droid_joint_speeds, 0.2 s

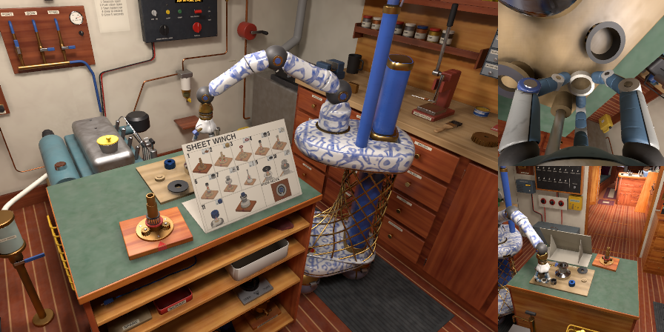R joints -22 56 -2 68 3 55 61, 623 230 34, 1 0 -100, 75 -66 1, 37, tips 0 -27 146, 23 13 146, -23 13 146. Torso joints 571. Base. Camera 181 1538 793, 16 -84 -53, -98 -20 3

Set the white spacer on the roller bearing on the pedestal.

[0.00, -0.22, -0.01, -0.03, 0.00, 0.24, -0.01, 0.84, 0.000, 0.000, 0.000, 0.000, 0.000, 0.000, 0.000, 0.000, 0.000, 0.000, 0.000, 0.000, 0.00]
